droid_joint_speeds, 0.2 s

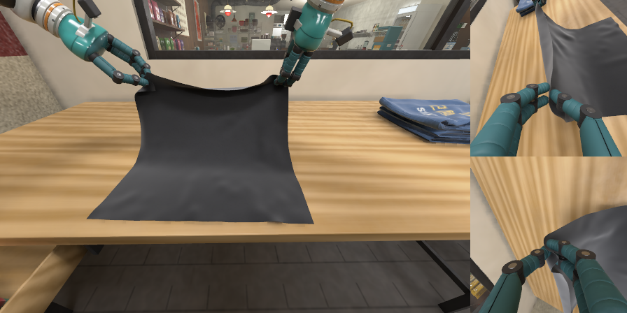R joints 114 48 -115 83 99 -36 -118, 638 -120 991, 48 19 -86, -88 11 -47, 0, tips 0 -4 146, 12 5 147, -12 5 149. L joints 76 57 -62 55 130 -67 -15, 629 228 992, 21 -71 -67, -90 13 -41, 0, tips 0 10 146, 12 -6 147, -12 -7 147. Torso joints 485. Base. Head 0 35. Camera 196 0 1058, 82 0 -57, 0 -100 0

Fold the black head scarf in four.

[-0.08, -0.06, 0.08, -0.19, 0.10, -0.05, -0.18, 1.00, 0.000, 0.000, 0.000, 0.000, 0.000, 0.000, 0.000, 0.000, 0.000, 0.04, -0.09, 0.01, -0.21, 0.00, -0.09, -0.08, 1.00, 0.000, 0.000, 0.000, 0.000, 0.000, 0.000, 0.000, 0.000, 0.000, 0.000, 0.000, 0.000, 0.00, 0.00, 0.00]
